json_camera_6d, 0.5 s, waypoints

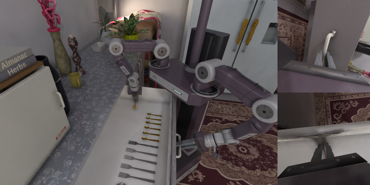R -24 65 1319, 5 66 75, 100 1 -8, 16. L 228 300 875, -85 31 43, -49 -77 -41, 13. Camera 819, 1 -82 -57
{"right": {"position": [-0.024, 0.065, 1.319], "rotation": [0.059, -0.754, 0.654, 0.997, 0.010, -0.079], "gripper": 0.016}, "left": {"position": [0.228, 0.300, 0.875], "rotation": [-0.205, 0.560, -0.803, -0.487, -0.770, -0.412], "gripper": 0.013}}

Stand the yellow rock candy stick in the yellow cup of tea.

{"right": {"position": [-0.024, 0.065, 1.319], "rotation": [0.059, -0.754, 0.654, 0.997, 0.010, -0.079], "gripper": 0.000}, "left": {"position": [0.228, 0.300, 0.874], "rotation": [-0.201, 0.556, -0.806, -0.487, -0.771, -0.411], "gripper": 0.000}}
